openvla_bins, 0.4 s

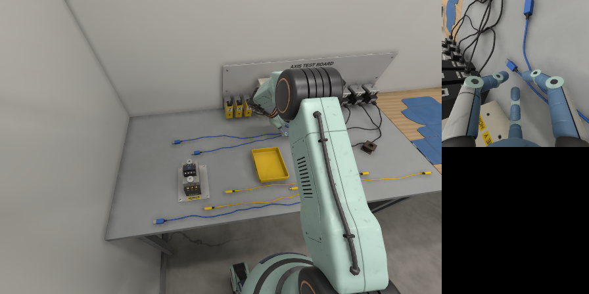R 328 -91 866, 72 36 60, -69 47 55, 28, tips 0 -22 147, 19 11 146, -19 11 146. Base. Head -8 54. Camera 1542, 0 -59 -81

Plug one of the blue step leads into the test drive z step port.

143 129 133 128 127 127 50 128 128 128 128 128 128 128 128 128 128 128 128 128 128
